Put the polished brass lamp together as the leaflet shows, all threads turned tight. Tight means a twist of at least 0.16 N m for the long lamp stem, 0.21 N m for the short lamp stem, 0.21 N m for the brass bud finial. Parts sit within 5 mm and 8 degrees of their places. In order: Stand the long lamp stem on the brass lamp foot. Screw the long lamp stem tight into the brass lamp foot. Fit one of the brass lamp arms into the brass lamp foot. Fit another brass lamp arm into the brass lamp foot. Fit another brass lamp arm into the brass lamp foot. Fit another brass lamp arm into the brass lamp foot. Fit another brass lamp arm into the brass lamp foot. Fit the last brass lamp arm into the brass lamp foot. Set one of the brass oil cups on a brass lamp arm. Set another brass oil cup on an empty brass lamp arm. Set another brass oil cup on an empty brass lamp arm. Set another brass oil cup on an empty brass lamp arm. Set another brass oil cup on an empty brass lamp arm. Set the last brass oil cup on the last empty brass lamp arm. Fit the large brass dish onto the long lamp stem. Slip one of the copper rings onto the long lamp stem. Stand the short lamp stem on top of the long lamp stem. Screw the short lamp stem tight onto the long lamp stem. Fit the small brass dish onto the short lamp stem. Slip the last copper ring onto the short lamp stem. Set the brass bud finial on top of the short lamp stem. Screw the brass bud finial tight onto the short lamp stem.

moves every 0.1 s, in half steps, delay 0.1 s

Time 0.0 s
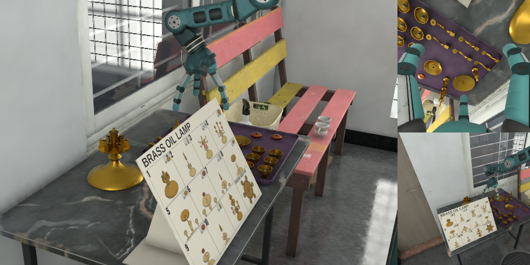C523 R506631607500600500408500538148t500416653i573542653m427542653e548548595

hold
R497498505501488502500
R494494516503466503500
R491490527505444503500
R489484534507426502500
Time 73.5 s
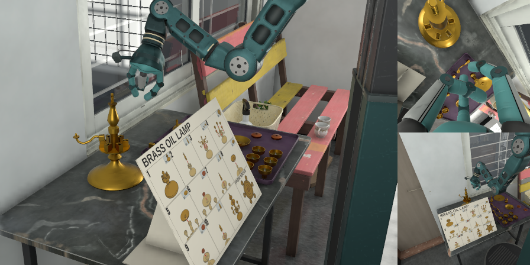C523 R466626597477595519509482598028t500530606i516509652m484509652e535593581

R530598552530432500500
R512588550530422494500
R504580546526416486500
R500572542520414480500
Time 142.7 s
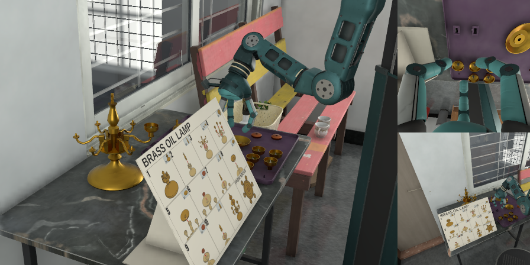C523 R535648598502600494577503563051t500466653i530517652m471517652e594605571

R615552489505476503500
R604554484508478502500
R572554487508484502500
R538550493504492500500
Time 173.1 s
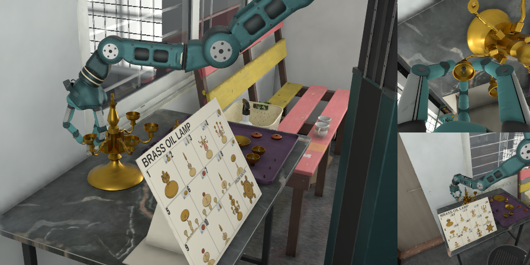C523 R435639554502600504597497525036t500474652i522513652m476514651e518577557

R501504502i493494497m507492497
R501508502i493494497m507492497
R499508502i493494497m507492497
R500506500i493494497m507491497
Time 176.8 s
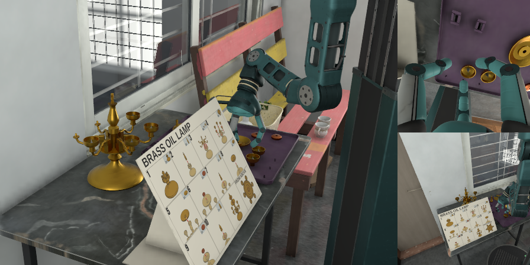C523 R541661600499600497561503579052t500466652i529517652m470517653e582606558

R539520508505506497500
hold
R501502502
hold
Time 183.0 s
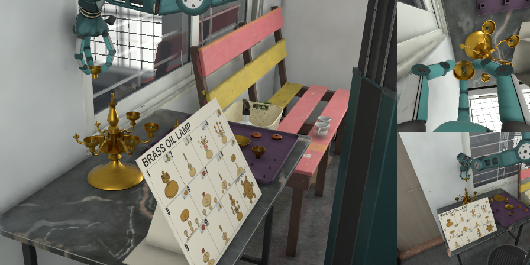C523 R430605599503600497549495413036t500473652i523513652m478513652e502549574

Ri491492496m510492495
Ri491492496m510492495
R500504500i491492496m510492496
R500514500i491492496m509492496e499512502
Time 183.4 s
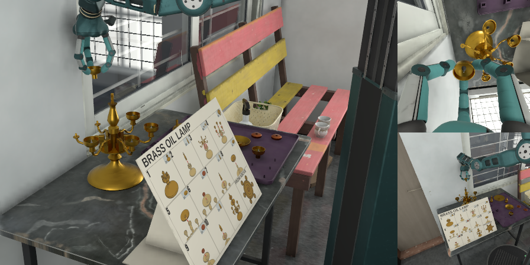C523 R430605600503600496549495413036t500473652i523513652m478513652e502550574

R500528500i491492496m509492496e499528502
R500542500i491492496m510492495e499538502
R500550500i491492496m510492495e499540502
R500546500i491492496m510492495e499538502
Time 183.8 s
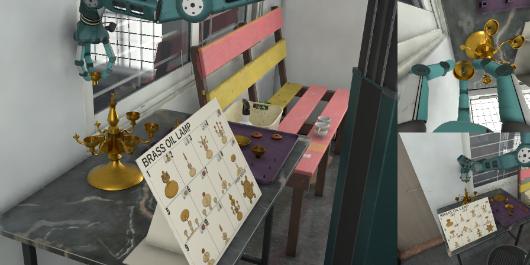C523 R430611600503600496549495413036t500473652i523513652m478513652e502555574

R500536500i491492496m509492495e499536502
R500532500i491492496m509492496e499536502
R500534500i491492496m509492496e500538500
R500540500i491492496m509492496e500540500
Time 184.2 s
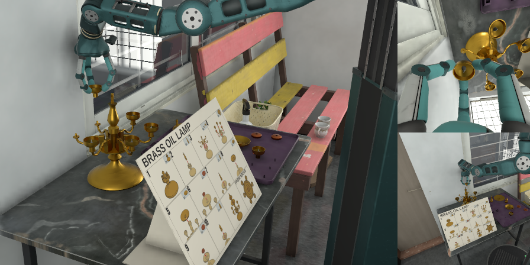C523 R430620600503600496549495413036t500473652i523513652m478513652e502563574

R500540500i491492496m510492496e500540500
R500536500i491492496m510492496e500538500
R500534500i491492496m510492495e500538500
R500528500i491492496m510492495e500538500
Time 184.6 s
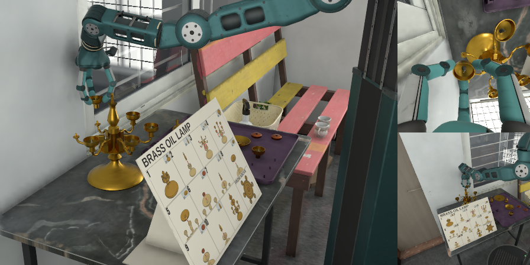C523 R430629600503600496549495413036t500473652i523513652m478513652e502571574

R500514500i491492496m509492495e500526500
Ri491492496m509492496
Ri491492496m509492496
Ri491492496m509492496
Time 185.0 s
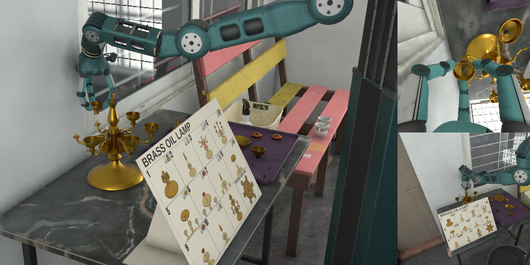C523 R430632600503600496548496413036t500473652i523513652m478513652e502577574

Ri491492496m509492496
Ri491492496m509492496
R501508498i491492496m509492496
R502516499i491491496m509492496
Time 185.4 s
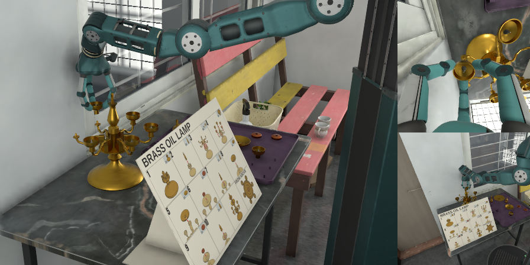C523 R430632600503600496549496413036t500473652i523513652m478513652e502577574

R502520499i491491496m509492496
R502520501i491491496m509492496
R501518498i491491496m509492496
R500514500i492491496m509492496
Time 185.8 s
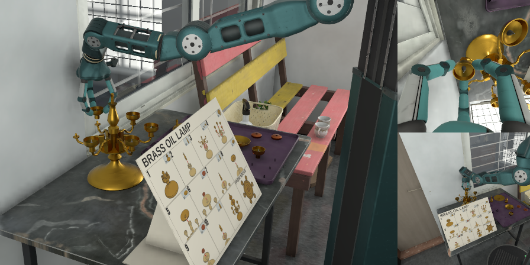C523 R431637599503600496548495413036t500473652i523513652m478513652e503578574

R500510500t500509497i492491496m509492496
R502510501i492491496m509492496
Ri491491496m509492496
R500502500i491491496m509492496
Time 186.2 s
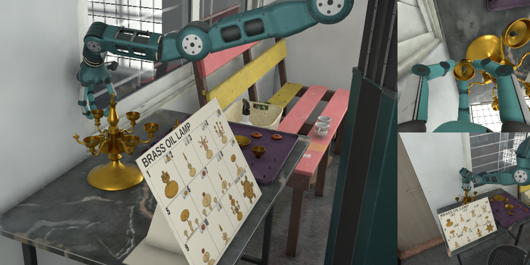C523 R431639599503600496549495413036t500473652i523513652m478513652e503578574

Ri492491496m509492496
Ri492491496m509492496
Ri492491496m509492496
R501504498i492491496m509492496
R501508498i492491496m509492496
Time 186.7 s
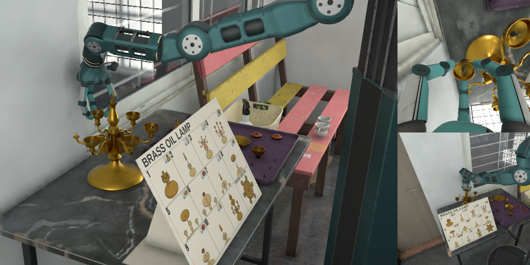C523 R431639599503600496549495413036t500473652i523513652m478513652e503578574

R501508498i492491496m509492496
R500506500i492491496m509492496
Ri492491496m509492496
Ri492491496m509492496
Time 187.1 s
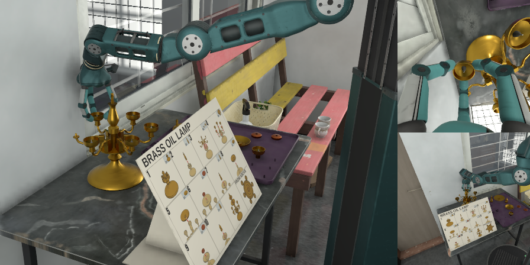C523 R431641599503600496549495413036t500473652i523513652m478513652e503578574

Ri492491496m509492496
R501502498i492491496m509492496
Ri492491496m509492496
Rt500508497i493492496m508493496
Rt500503499i497497499m503497499
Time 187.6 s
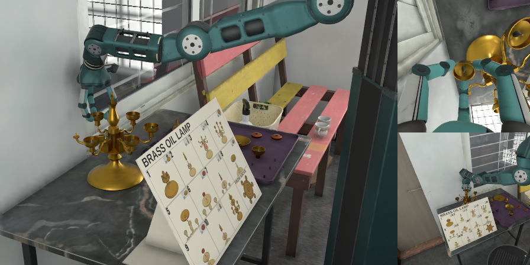C523 R431641599503600496549496413037t500473652i523513652m478513652e503578574

Rt500499500i501500500m499500500
Rt500499500
R500502500498502499500t500499500i502501500m498501500
Rt500498500i502501500m498501500
R500498500500502500500t500496500i504502500m496503500
R500480500t500494500i505503500m495503500
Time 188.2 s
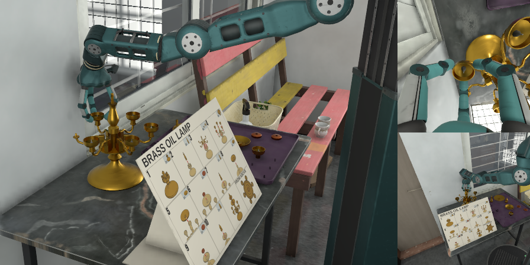C523 R431641599503600495548495412041t500471652i525514652m476514652e502577574

R503462503502504501500t500496500
R533464522501518498500
R571482548498534493500
R598500569495544488500
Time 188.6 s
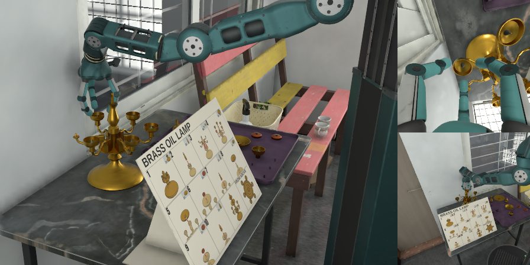C523 R433635601503600496542495410052t500465652i530517652m471517653e504581574

R613514575493550488500
R620520573491550489500
R622522568488550490500
R624524560490548493500
